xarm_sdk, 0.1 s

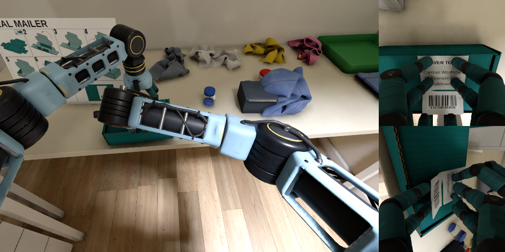R 525 173 880, 64 10 -76, 76 11 65, 31, tips 18 -23 131, 19 23 131, -19 23 131, -19 -24 131. L 602 179 860, 3 1 -100, 15 -99 0, 26, tips 18 21 130, 19 -21 131, -19 -21 131, -19 22 131. Base. Head 2 50. Camera 128 4 1306, 64 2 -77, 4 -100 0
right.set_servo_cartesian([525.1, 172.7, 880.5, 139.8, -0.2, 98.6])
right.set_gripper_position(233)
right.move_thumb(18.4, -23.4, 130.8)
right.move_index(18.6, 23.4, 131.1)
right.move_middle(-18.6, 23.4, 131.1)
right.move_ring(-18.6, -24.1, 130.9)
left.set_servo_cartesian([602.0, 178.9, 860.2, -179.9, -1.9, 8.6])
left.set_gripper_position(197)
left.move_thumb(18.1, 21.1, 130.4)
left.move_index(18.6, -20.9, 130.9)
left.move_middle(-18.6, -20.9, 131.1)
left.move_ring(-18.6, 21.8, 130.9)
base.move(0.0, 0.0, 0.0)
head.move(2.0, 49.9)

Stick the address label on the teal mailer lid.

right.set_servo_cartesian([523.1, 171.5, 879.7, 139.9, -0.2, 98.5])
right.set_gripper_position(235)
right.move_thumb(18.4, -23.5, 130.8)
right.move_index(18.6, 23.7, 131.2)
right.move_middle(-18.6, 23.1, 130.7)
right.move_ring(-18.6, -23.8, 130.8)
left.set_servo_cartesian([602.3, 177.5, 852.0, -180.4, -2.1, 8.7])
left.move_thumb(18.1, 21.1, 131.4)
left.move_index(18.6, -21.0, 131.0)
left.move_middle(-18.6, -12.2, 129.3)
left.move_ring(-18.6, 20.7, 130.9)
base.move(-0.1, 0.0, 0.0)
